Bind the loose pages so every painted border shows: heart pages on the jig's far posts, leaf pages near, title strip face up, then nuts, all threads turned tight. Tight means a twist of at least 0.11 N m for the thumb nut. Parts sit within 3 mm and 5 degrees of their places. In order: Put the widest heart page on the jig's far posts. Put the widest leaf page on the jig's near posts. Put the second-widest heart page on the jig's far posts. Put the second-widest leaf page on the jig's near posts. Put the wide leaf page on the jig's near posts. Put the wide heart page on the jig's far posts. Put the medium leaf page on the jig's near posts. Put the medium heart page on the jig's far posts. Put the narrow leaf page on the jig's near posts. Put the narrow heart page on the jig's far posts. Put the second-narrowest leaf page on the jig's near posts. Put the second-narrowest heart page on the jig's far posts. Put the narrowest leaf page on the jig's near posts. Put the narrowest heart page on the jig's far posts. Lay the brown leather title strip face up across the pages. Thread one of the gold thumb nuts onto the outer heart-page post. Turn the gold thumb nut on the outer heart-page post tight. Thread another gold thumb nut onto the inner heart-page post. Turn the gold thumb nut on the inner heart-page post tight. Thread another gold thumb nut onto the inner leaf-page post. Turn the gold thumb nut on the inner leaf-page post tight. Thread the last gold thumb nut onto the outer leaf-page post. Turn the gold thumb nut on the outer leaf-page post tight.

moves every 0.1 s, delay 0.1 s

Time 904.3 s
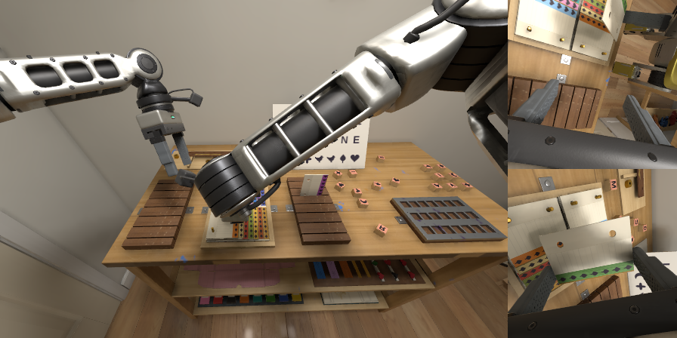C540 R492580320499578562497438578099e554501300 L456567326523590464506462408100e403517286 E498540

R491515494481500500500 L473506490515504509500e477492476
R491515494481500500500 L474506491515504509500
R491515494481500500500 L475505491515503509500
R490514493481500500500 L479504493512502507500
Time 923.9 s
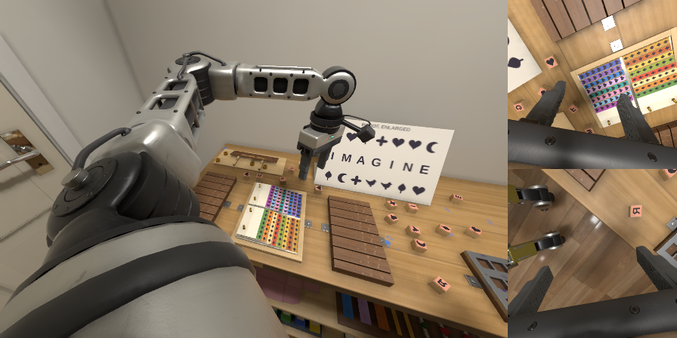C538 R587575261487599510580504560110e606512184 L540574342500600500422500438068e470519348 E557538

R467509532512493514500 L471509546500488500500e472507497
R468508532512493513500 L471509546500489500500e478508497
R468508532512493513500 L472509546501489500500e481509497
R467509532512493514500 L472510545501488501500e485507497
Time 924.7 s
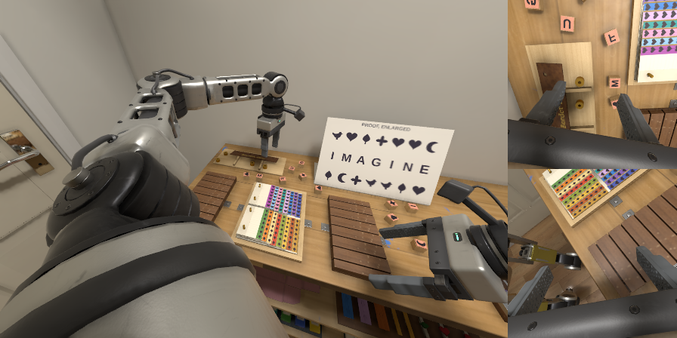C538 R558582289445576534562509578110e607533199 L514582382500600499448499414068e452527346 E557538

R468507530512493513500 L472509545501488500500
R468507529512493513500 L473510545500489500500
R468507530512493513500 L474512542500490500500
R469507530512493514500 L483517529501493501500
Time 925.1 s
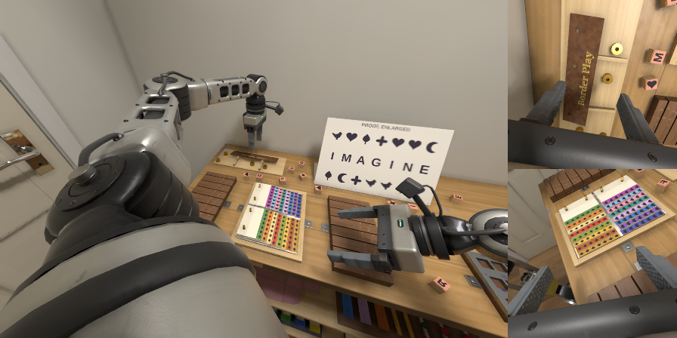C538 R546585301429559539552506585110e602548209 L503586400501600499462499407068e454528347 E557538

R470506528511494513500 L493519514
R475505522509495510500 L499513504501499500500
R482504515507496507500
R491502508504499504500
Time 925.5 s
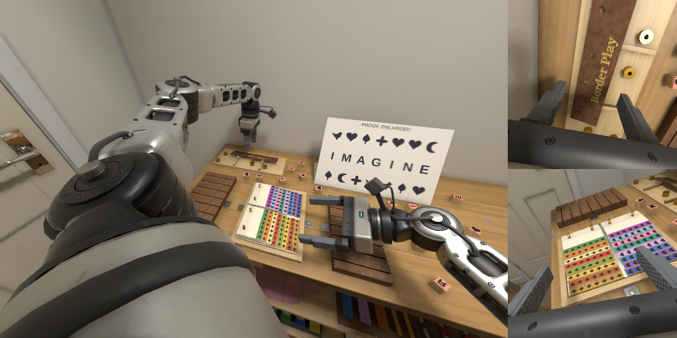C538 R532588313415537539542501591110e591563220 L498593407500600500469500405068e458530348 E557538

hold
R500500500500500500500 L500500500
hold
hold
L501511500
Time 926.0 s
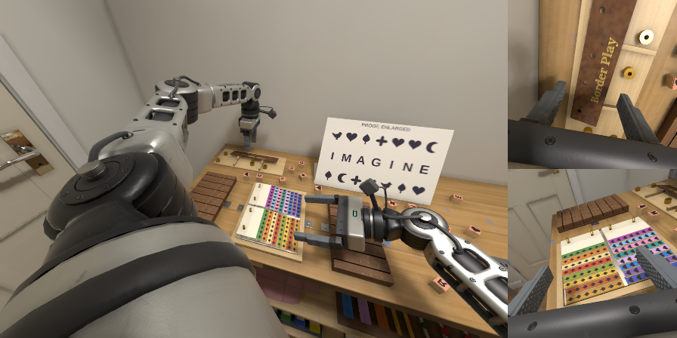C538 R530588315414534539541500591110e588565222 L498593408500600500469500405068e458530348 E557538

L501521500
R501500500 L501525501
L500523501e507504501
L501519502
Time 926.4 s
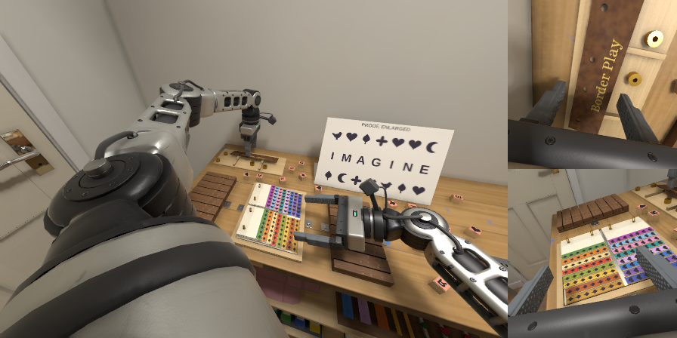C538 R531588314414534539541500591110e588565222 L498601408500600500469500405068e460532348 E557538

L502514505
L503508508
L504502510
L503501508
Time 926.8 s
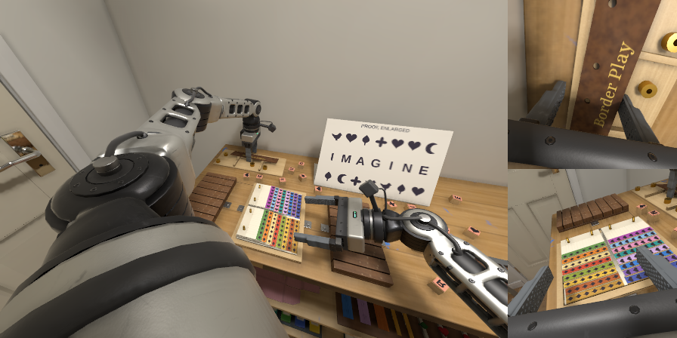C538 R531589314414534539541500591110e588566222 L499608410500600500469500405068e465535349 E557538

L502501505
hold
hold
hold
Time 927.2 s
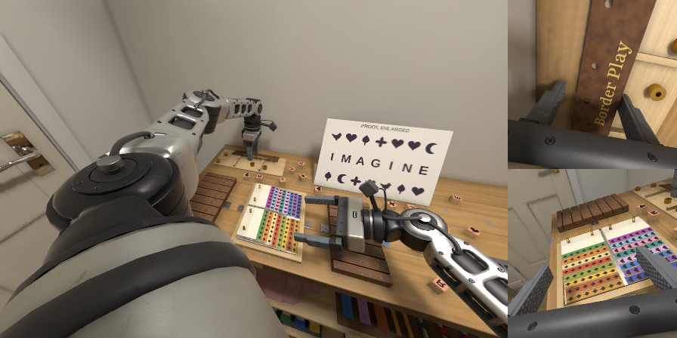C538 R531589314414534539541500591110e588566222 L500608412500600500469500405068e469536349 E557538

L500501501500500500460
L500501501500500500460
L500501500500500500460
L500501500500500500490
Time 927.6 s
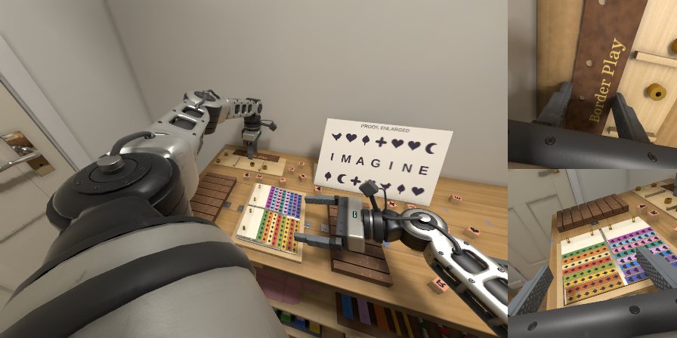C538 R531589314414534539541500591110e588566222 L500608412500600500469500405052e469536349 E557538

L500496500500500500490
L500486500500500500490
L500476496501498500500
L500471489500494500500
L500476480500489500500
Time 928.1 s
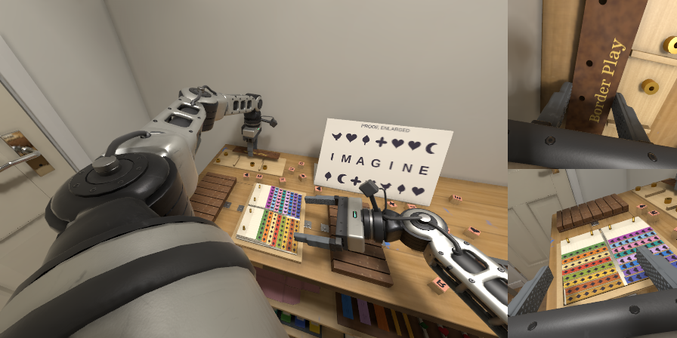C538 R531589314414534539541500591110e588566222 L500602412500600500470500405052e466534349 E557538

L501488472500484500500
L501497467499482500500
L501499466499481500500
L501499466499481500500
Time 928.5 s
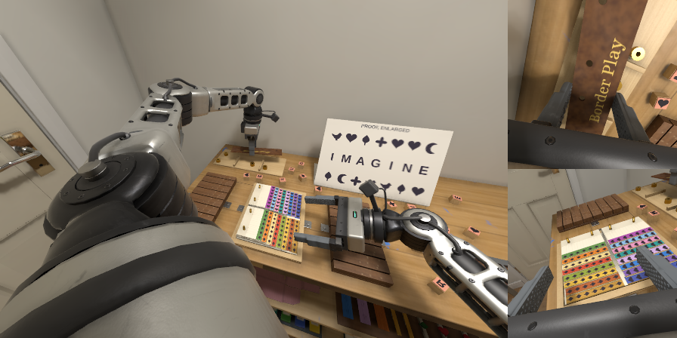C538 R531589314414534539541500591110e588566222 L500596400500600500491500400052e453531347 E557538

L501499466499481500500
L501499466500481500500
L501499466500481500500
L501498466499481499500
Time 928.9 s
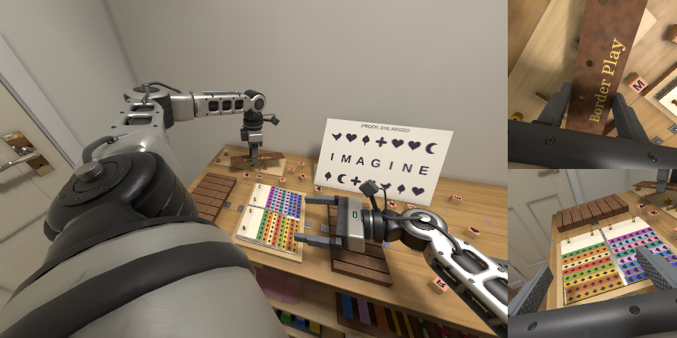C538 R531589314414534539541500591110e588566222 L501595385500600501520501402052e443532343 E557538

L501499466499481499500
L501499466499481500500e487507493
L501499467499481500500e489507494
L501499467499481500500e490505494
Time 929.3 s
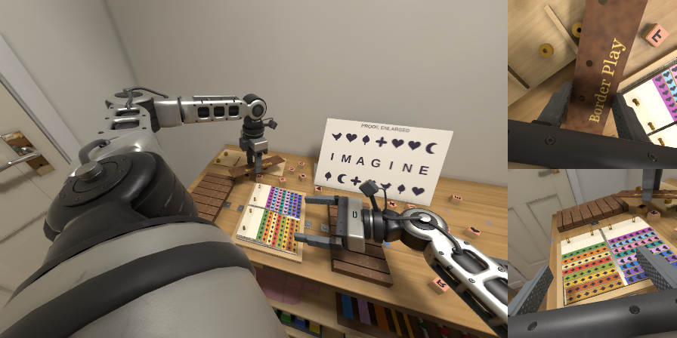C538 R531589314414534539541500591110e588566222 L501594370500600500547500412052e436534339 E557538

L501499466500481500500e491503493
L501499466500481500500e492504494
L501499467499481500500e494503495
L501499467499481500500e495502496
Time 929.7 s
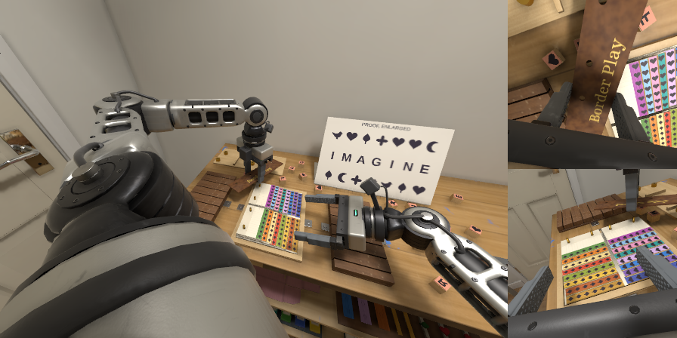C538 R531588314414534539541500591110e589565222 L502593356500600501571500429052e432535337 E557538

L501499466499481500500e496503496
L501499466499481500500
L501499467500481500500
L500502470500483500500
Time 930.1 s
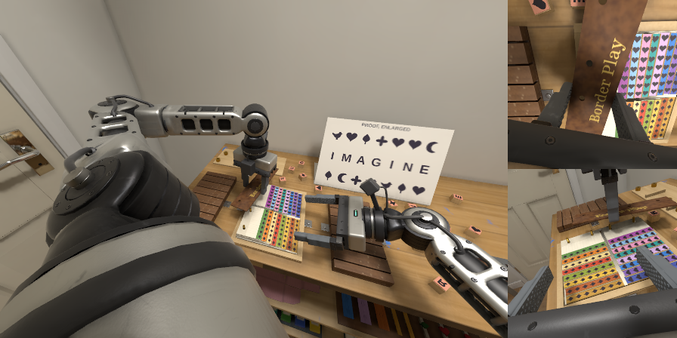C538 R531588314414534539541500591110e589565222 L502593341500600500588500452052e430537335 E557538

L500508475499487500500
L501512483499491500500
L501512493
L500508499
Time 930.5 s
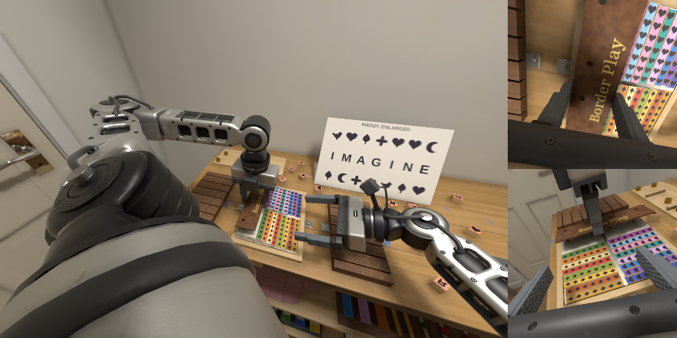C538 R531588314414534539541500591110e589565222 L502596330500600500596500471052e431536336 E557538

L500503500500500500500
hold
L500500500
hold
L500501500
L500502500501501502500
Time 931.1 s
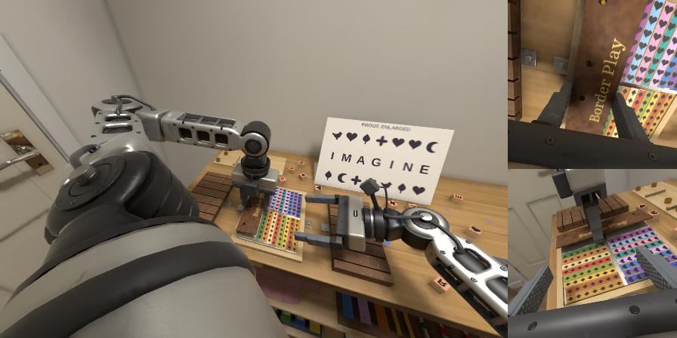C538 R531588314414534539541500591110e588565222 L502598329500600500596500472052e431536336 E557538

L499503500
L499503500500501501500
L500504500
L500505500
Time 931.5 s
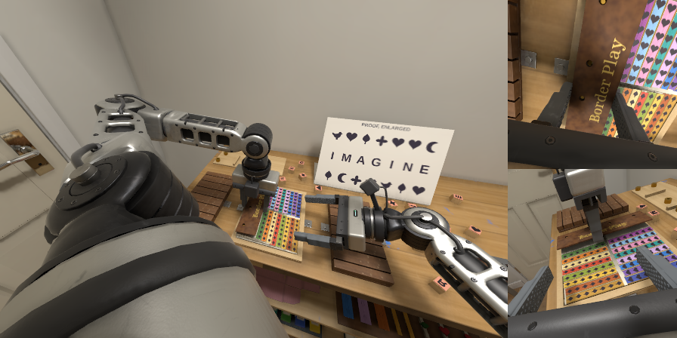C538 R531588314414534539541500591110e588565222 L502599329498600501596502471052e432536337 E557538

L500505500
L500505500
L500504500500500500513
hold
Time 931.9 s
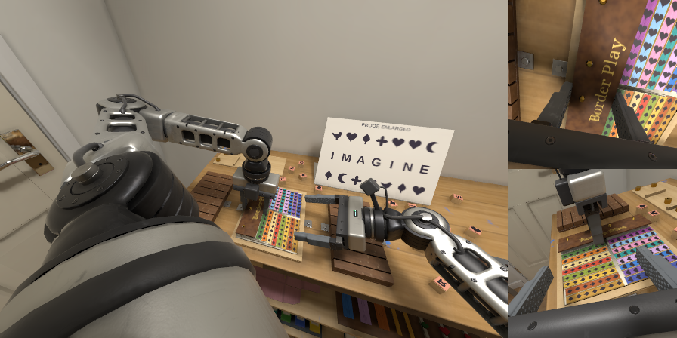C538 R531588314414534539541500591110e589565222 L502601329498600500596502471052e432536337 E557538

hold
hold
L500497500
L500491500
L500484500
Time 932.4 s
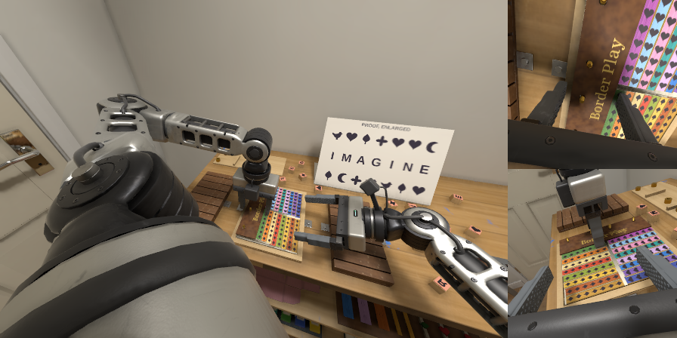C538 R531588314414534539541500591110e589565222 L502601329498600500596502471065e432536337 E557538

L500478501500501500500
L496478508500505500500
L491484521500511500500
L488491530500516500500
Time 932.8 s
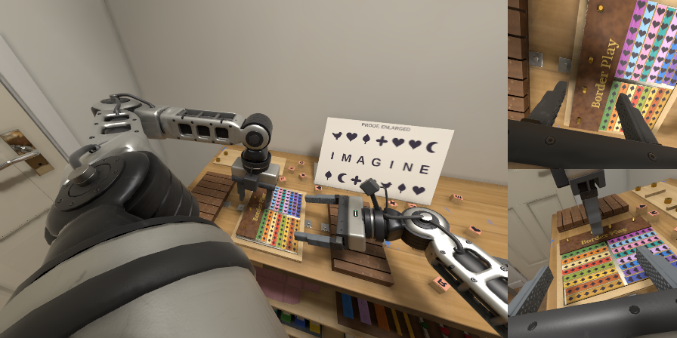C538 R531588314414534539541500591110e588565222 L501593331498600501595502468065e430536336 E557538

L487498533500518501500e491507492
L487502533500518500466e493507493
L487502534500518500500e493505494
L486502534500518500500
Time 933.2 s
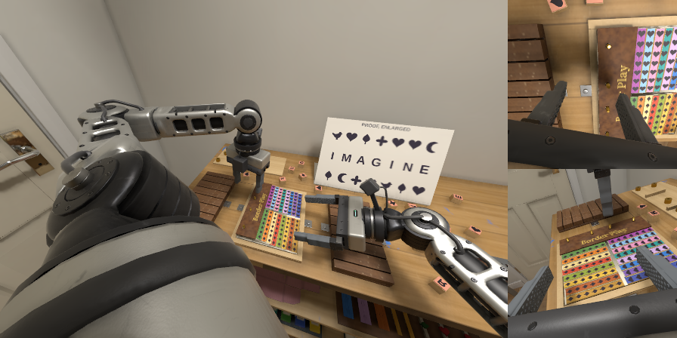C538 R531588314414534539541500591110e588565222 L496591345499600501583501445061e426539332 E557538

L487502533500518500500
L487503533501518500500
L487503534501519500500
L487502534500519500500
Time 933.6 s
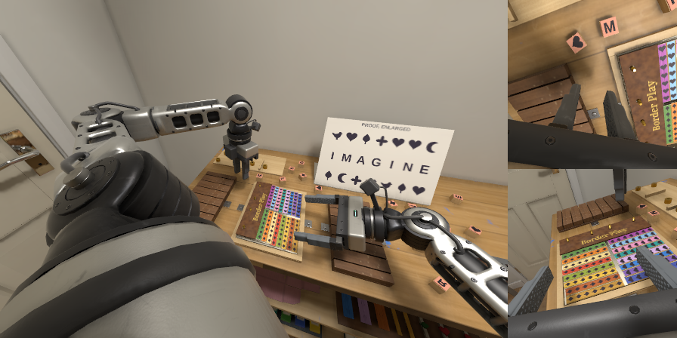C538 R531588314414534539541500591110e588565222 L490592359499600501565501424031e424539331 E557538

L487502533500518500500
L487502533500518500500
L487502533500518500500
L487502533501518500500
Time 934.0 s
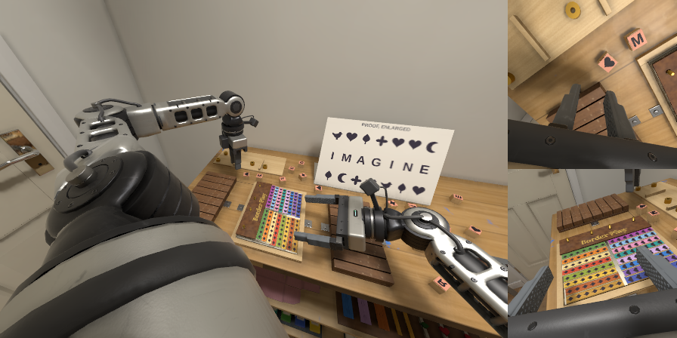C538 R531588314414534539541500591110e589565222 L484593374500600500542500409031e426538332 E557538

L487502533501518500500
L487502533500519500500
L487502534500519500500
L487502534501518500500
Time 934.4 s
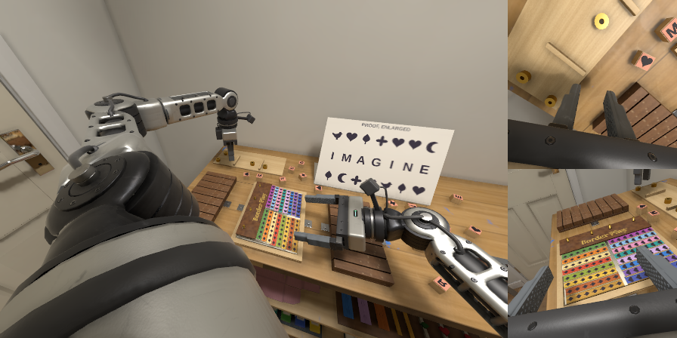C538 R531588314414534539541500591110e589565222 L478594389500600500515500401031e430536335 E557538

L487502533501518500500
L487503533500518500500
L487503533500518500500
L489505529501516500500e527494512
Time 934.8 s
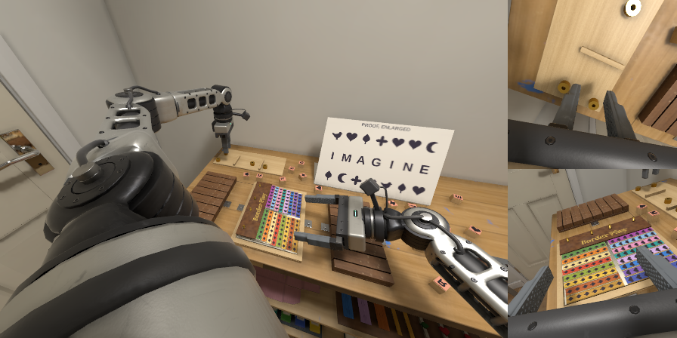C538 R531588314415534539541500591110e589565222 L472595404500600499487499401031e438533341 E557538

L492510520501511501500e523496509
L496510511501506501500e515499505
Le506500501
hold
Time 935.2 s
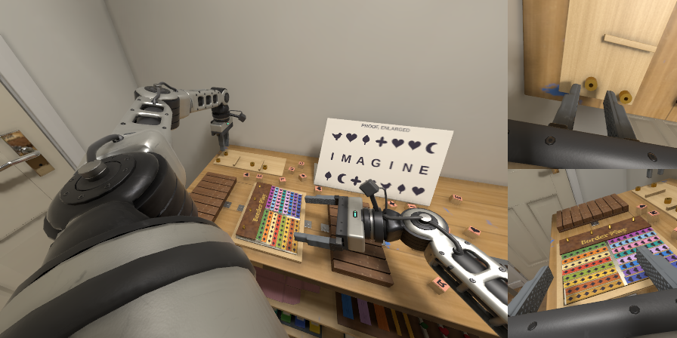C538 R531589314414534539541500591110e588566222 L469599413500600500470500405031e448532345 E557538

hold
hold
L500505500
L500510500
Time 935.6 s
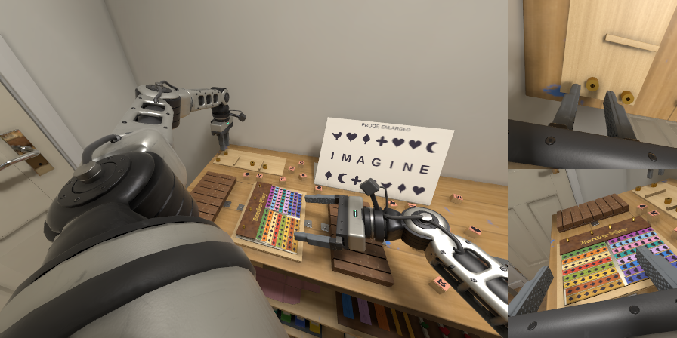C538 R531588314414534539541500591110e588565222 L469598413500600500470500405031e448532345 E557538

L501514500
L501515499
L501513500
L501509500
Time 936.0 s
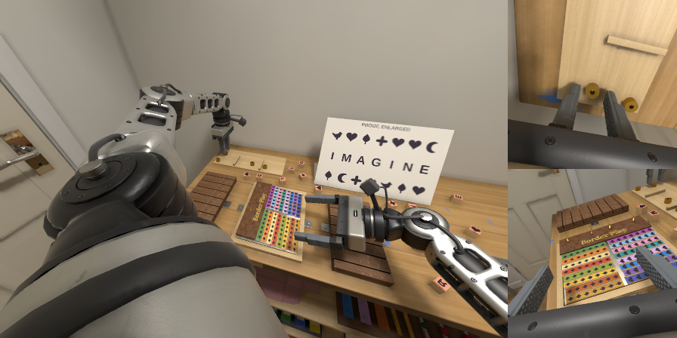C538 R531588314414534539541500591110e588565222 L469604413499600500470500405031e449533345 E557538

L500505500
hold
hold
L500500500500500499468
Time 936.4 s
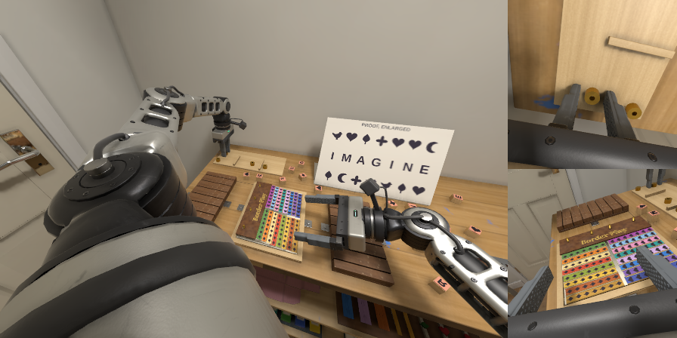C538 R531588314414534539541500591110e589565222 L469607413500600500470500405031e450534346 E557538

hold
hold
hold
L500498500
L500488500
